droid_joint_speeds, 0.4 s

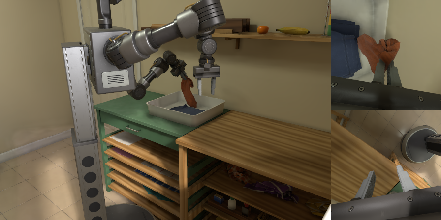R joints 121 43 -117 127 -73 15 93, 432 -290 332, 0 0 -100, -98 22 0, 48. L joints 24 9 10 109 -13 -94 -69, 619 393 239, 62 22 -76, 71 26 65, 7. Torso joints 848. Base. Camera -150 -1420 704, 30 89 -34, 94 -33 -4

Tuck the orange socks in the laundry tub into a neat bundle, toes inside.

[0.00, 0.00, 0.00, 0.00, 0.00, 0.00, 0.00, 0.56, 0.05, -0.18, 0.24, 0.04, -0.07, 0.01, -0.35, 0.93, 0.000, 0.000, 0.000, 0.000]
